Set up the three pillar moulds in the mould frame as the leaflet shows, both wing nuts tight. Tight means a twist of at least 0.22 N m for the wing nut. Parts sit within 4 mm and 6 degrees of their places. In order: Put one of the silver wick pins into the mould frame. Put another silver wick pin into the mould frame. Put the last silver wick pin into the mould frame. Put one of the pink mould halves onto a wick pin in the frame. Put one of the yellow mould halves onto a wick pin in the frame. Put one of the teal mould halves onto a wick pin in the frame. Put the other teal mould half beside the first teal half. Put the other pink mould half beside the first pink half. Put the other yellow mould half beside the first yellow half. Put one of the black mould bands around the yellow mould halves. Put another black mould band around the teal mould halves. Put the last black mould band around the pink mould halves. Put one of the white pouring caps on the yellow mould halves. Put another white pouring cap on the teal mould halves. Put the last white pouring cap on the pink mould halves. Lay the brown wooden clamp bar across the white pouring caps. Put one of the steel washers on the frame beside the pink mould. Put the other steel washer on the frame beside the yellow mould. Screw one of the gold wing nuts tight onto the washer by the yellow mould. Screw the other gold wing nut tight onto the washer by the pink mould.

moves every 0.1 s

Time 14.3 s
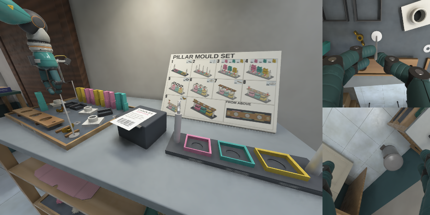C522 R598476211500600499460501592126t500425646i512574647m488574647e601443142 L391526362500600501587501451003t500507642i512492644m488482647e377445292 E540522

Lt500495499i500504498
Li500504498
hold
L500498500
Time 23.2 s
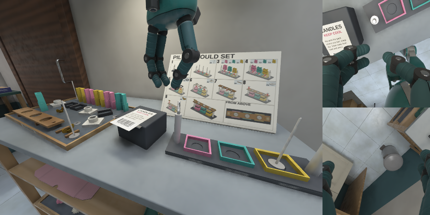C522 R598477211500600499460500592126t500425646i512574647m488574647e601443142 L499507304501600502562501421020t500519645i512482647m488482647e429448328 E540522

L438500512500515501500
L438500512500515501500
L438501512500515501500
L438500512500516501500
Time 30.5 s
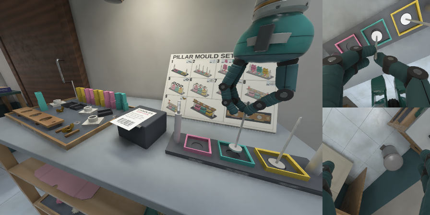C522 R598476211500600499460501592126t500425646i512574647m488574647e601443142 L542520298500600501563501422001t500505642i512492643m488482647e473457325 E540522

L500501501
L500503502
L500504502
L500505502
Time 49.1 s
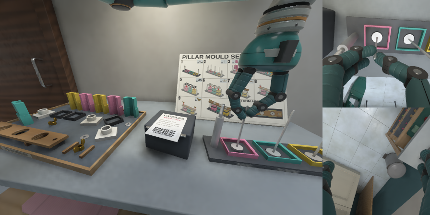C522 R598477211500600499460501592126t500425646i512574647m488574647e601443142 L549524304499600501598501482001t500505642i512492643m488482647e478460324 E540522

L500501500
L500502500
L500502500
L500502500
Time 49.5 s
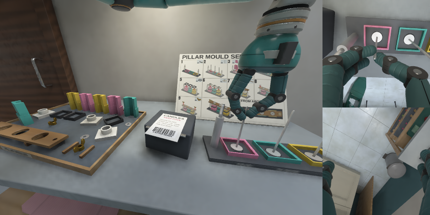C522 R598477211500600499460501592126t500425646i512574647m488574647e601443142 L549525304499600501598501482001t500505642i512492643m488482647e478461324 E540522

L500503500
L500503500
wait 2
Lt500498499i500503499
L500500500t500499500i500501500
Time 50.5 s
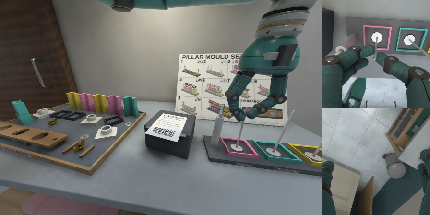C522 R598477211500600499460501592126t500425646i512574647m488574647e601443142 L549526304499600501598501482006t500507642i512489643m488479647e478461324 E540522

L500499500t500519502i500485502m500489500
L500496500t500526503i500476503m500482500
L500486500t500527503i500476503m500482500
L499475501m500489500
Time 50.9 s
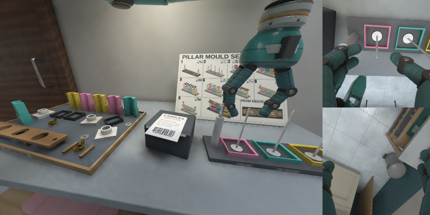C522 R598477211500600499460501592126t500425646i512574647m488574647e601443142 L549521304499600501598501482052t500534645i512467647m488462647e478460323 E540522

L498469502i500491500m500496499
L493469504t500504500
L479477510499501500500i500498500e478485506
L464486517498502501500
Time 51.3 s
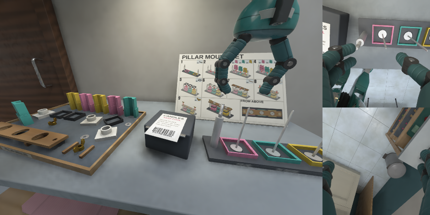C522 R598477211500600499460501592126t500425646i512574647m488574647e601443142 L542510307499600501598501480062t500540645i512461646m488461646e473453325 E540522

L452494524498503501500
L445501528498504501500
L442504529498504500500m500500501
L442507528498503501500
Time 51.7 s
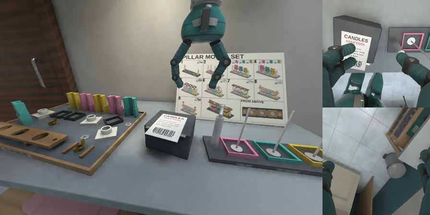C522 R598477211500600499460501592126t500425646i512574647m488574647e601443142 L518511319499600498597501475062t500540645i512461647m488461646e448453330 E540522

L442507528498503501500
L443507528497504501500e442497493
L443507528498504501500
L442507528498504501500
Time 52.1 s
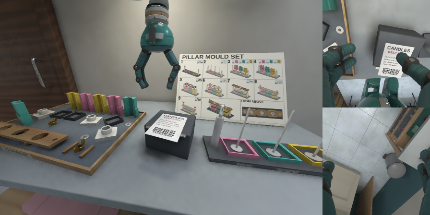C522 R598477211500600499460501592126t500425646i512574647m488574647e601443142 L493514332498600495595501470062t500540645i512461647m488461647e423452328 E540522

L442507528498504501500
L442507529498503500500
L443507529498503500500
L442507529498504501500
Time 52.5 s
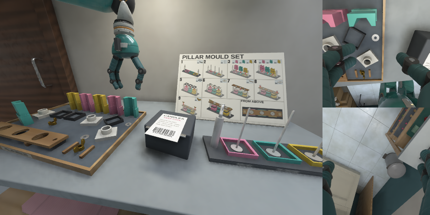C522 R598477211500600499460501592126t500425646i512574647m488574647e601443142 L468517345497600491594499465062t500540645i512461647m488461647e404451320 E540522

L442507528498504501500
L442507528498504501500
L443507528499504501500
L443507528499504500500
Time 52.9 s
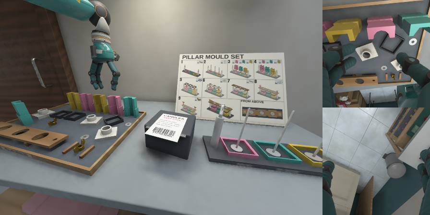C522 R598477211500600499460501592126t500425646i512574647m488574647e601443142 L443520358496599488591498459062t500540645i512461647m488461647e394450313 E540522

L442507528498504500500
L443507528498503501500
L450507525499503501500
L459507520499503501500
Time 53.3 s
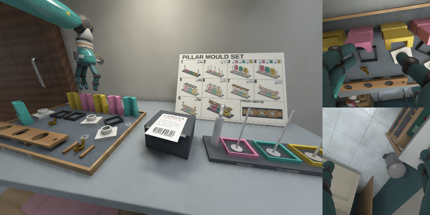C522 R598477211500600499460501592126t500425646i512574647m488574647e601443142 L419523370496599485589497455062t500540645i512461647m488461647e392450311 E540522

L474508512
L488509506500501500500
L496506502
hold
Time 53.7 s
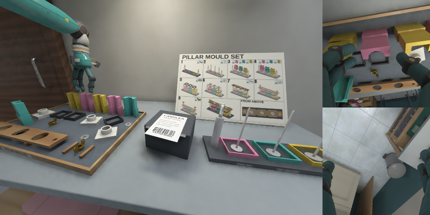C522 R598477211500600499460501592126t500425646i512574647m488574647e601443142 L414526372496599484589497454062t500540645i512461647m488461647e392452312 E540522

hold
hold
L500506501t500498500i500502500m500502500
L501513503501499501500t500494499i500504499m500505499
L501515502t500498500i500502500m500502500
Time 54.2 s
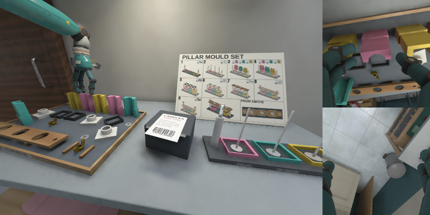C522 R598477211500600499460501592126t500425646i512574647m488574647e601443142 L414529373495599485589498455059t500538645i512462646m488462647e393453313 E540522

L500513500500499500500t500494499i500505499m500505499
L500508500t500501500i500500501m500499500
L500503500
Lt500503501
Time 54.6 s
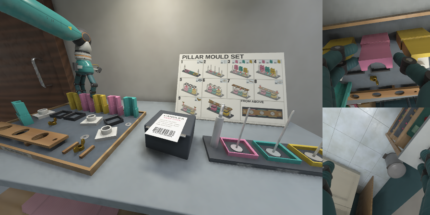C522 R598477211500600499460501592126t500425646i512574647m488574647e601443142 L414532373495599485589498455055t500536645i512464647m488464646e393454314 E540522

hold
Lt500496500i500505499m500504500
Lt500493500i500507500m500506500
L499501500t500496500i500503500m500503500
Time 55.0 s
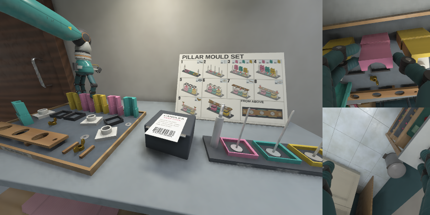C522 R598477211500600499460501592126t500425646i512574647m488574647e601443142 L414532373495599485589498455048t500533645i512468647m488467646e393454314 E540522

L499501500500500499500t500491498i500507499m500507499
Lt500487497i500510498m500510498
Lt500487497m500511498
Lt500488498i500508499m500513498
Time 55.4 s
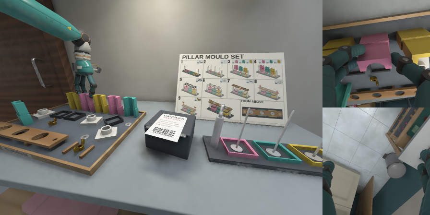C522 R598477211500600499460501592126t500425646i512574647m488574647e601443142 L414533373496599485589497455040t500529645i512477645m488468646e393454314 E540522

Li500505499m500515497
L500499500t500489497i500504499
L500492500t500488497m500517497
L500481500
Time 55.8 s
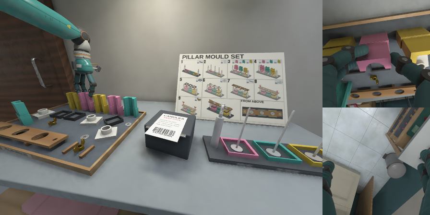C522 R598477211500600499460501592126t500425646i512574647m488574647e601443142 L414530373496599485589497455037t500528645i512481644m488467647e393454313 E540522

L501466500
L501453500
L502447500
L506448498
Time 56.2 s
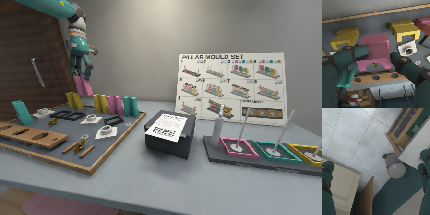C522 R598477211500600499460501592126t500425646i512574647m488574647e601443142 L415510372496599486589497455037t500528645i512481644m488467647e392450311 E540522

L517458493499499500500
L530470488
L544483483
L554492479500499500500
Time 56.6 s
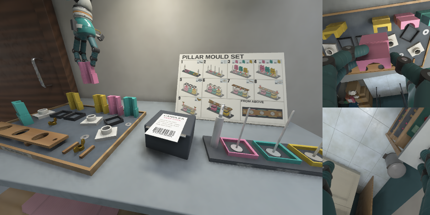C522 R598477211500600499460501592126t500425646i512574647m488574647e601443142 L430498366496599485590497456037t500528645i512481644m488467647e393448311 E540522

L558500477
L559505476499499500500
L559507476
L560506477499499499500e522504517
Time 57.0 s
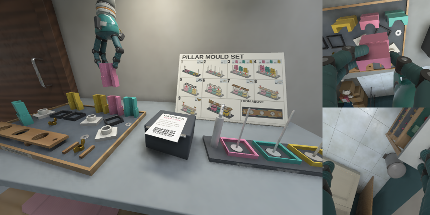C522 R598477211500600499460501592126t500425646i512574647m488574647e601443142 L456500355496599485590498457037t500528645i512481644m488467647e399450317 E540522

L559506477500498499500
L559506476
L559508476
L559507476499499499500
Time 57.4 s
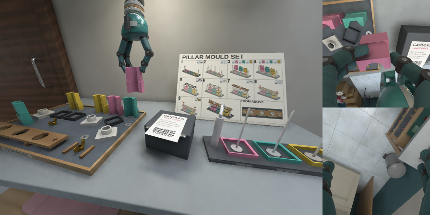C522 R598477211500600499460501592126t500425646i512574647m488574647e601443142 L482503344496599485591497459037t500528645i512481644m488467647e413453325 E540522

L558507476
L558507476500498500500e547506514
L558507477e549504511
L559506477500499499500e551505507
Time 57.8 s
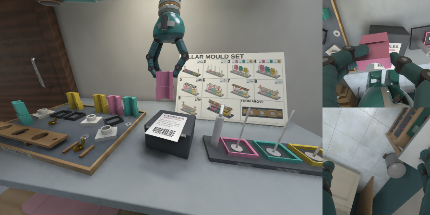C522 R598477211500600499460501592126t500425646i512574647m488574647e601443142 L507506333496599485592498461037t500528645i512481644m488467647e433456331 E540522

L559507476
L558506476500499499500
L558509476
L558508476500499500500
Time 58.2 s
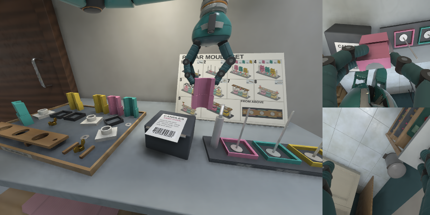C522 R598477211500600499460501592126t500425646i512574647m488574647e601443142 L533509322497599485592497462037t500528645i512481644m488467647e458460330 E540522

L554512477
L547515478500499499500
L531520482
L515524488
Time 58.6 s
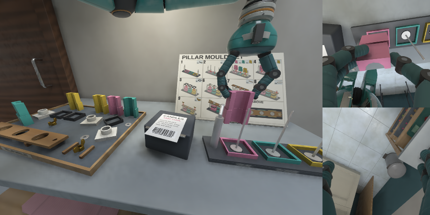C522 R598477211500600499460501592126t500425646i512574647m488574647e601443142 L550517313497599484593497463037t500528645i512481644m488467647e477463324 E540522

L504526492
L500525494
L499515496t500490498m500518496
L500505498
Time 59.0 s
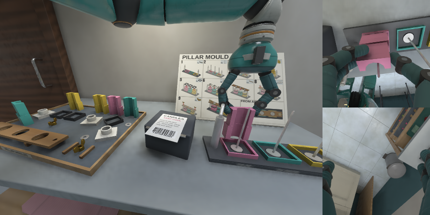C522 R598477211500600499460501592126t500425646i512574647m488574647e601443142 L551526311497599484593497463037t500528645i512481644m488467647e478469324 E540522

hold
hold
L500502497501500501500
L501504494502501502500
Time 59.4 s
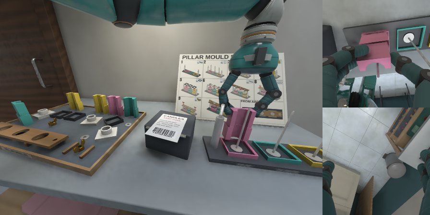C522 R598477211500600499460501592126t500425646i512574647m488574647e601443142 L551526310496599485593498463037t500528645i512481644m488467647e478469324 E540522

L501505493
L501504495
L500504498500500501500
L500504500
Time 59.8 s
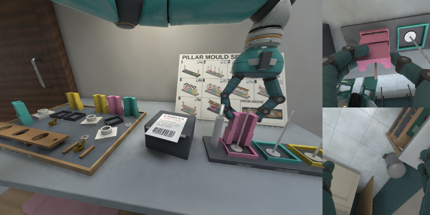C522 R598477211500600499460501592126t500425646i512574647m488574647e601443142 L551528309495599486593500462037t500528645i512481644m488467647e480469323 E540522

L500504500
L500505500
L500504501
L500503503
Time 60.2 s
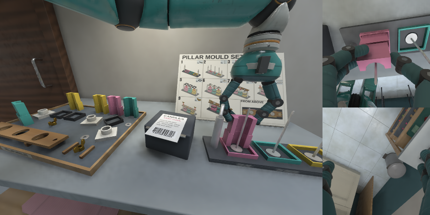C522 R598477211500600499460501592126t500425646i512574647m488574647e601443142 L551530309495599486593500462037t500528645i512481644m488467647e480470323 E540522

L501502503
L500503501
L500503500
L500503499
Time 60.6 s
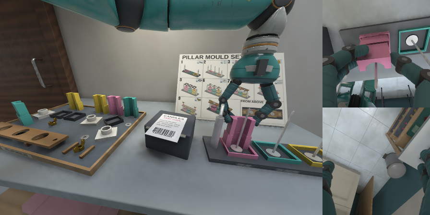C522 R598477211500600499460501592126t500425646i512574647m488574647e601443142 L551531309495599486593500462037t500528645i512481644m488467647e480471323 E540522

hold
L500501498
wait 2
L500501500
hold
Lt500492498m500513497
Lt500497499m500505499
L500500500t500501500i500499500m500499500
Lt500502500i500498500m500498500
